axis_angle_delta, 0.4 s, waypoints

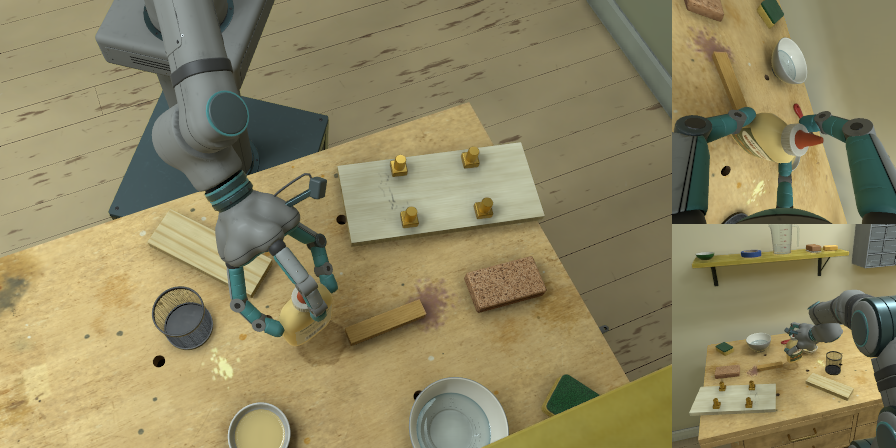R 412 -545 154, 67 -48 -56, -27 -87 41, 76, tips 0 -54 179, 29 17 174, -46 29 179. Camera 492 -785 1003, -8 40 -91, 97 25 2

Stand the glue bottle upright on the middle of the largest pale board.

position: 7.5 13.9 4.2; rotation: 0.00 0.00 1.00 23.7; gripper: 6.0; thumb: 0.0 1.7 -0.4; index: 0.0 -0.1 0.0; middle: 1.5 -2.1 -0.6
